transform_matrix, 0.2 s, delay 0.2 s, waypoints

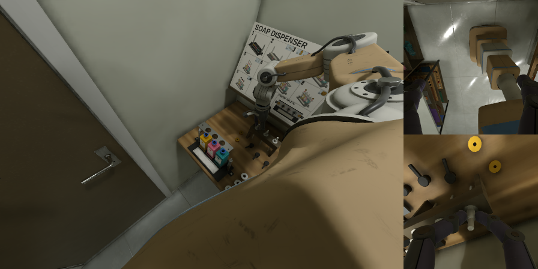R 245 -582 979, -10 -18 -98, 86 -50 0, 9, tips 0 -13 146, 0 13 148. L 331 229 1367, -18 0 -98, 0 -100 0, 126, tips 0 75 146, 0 -74 147. Base. Head -40 55. Camera 70 -49 1583, 44 -37 -82, -64 -77 0
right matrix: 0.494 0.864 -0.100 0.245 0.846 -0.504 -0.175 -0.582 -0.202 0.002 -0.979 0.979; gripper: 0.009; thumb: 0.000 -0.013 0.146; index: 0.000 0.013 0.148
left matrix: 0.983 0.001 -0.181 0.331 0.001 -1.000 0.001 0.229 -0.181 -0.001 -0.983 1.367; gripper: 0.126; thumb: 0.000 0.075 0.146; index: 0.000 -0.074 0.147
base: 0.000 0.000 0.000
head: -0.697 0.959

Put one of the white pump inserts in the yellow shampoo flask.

right matrix: 0.489 0.865 -0.110 0.245 0.847 -0.502 -0.177 -0.582 -0.209 -0.006 -0.978 0.978; gripper: 0.000; thumb: 0.000 0.002 0.139; index: 0.000 -0.010 0.136
left matrix: 0.984 0.000 -0.181 0.332 0.000 -1.000 0.001 0.230 -0.181 -0.001 -0.984 1.367
